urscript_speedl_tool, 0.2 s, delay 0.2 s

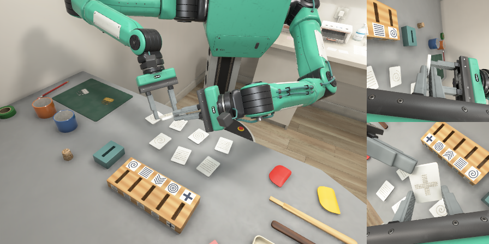R -34 403 512, 30 82 -49, -92 10 -38, 49. L 3 376 469, -89 41 18, -28 -83 49, 6. Camera 566, 3 65 76, 100 -5 0

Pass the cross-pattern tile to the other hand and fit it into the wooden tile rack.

speedl(in_tool([0.000, 0.000, 0.000, 0.00, 0.00, 0.00]), a=5) # right
rq_move(70) # right
speedl(in_tool([0.000, 0.000, 0.000, 0.00, 0.00, 0.00]), a=5) # left
rq_move(255) # left
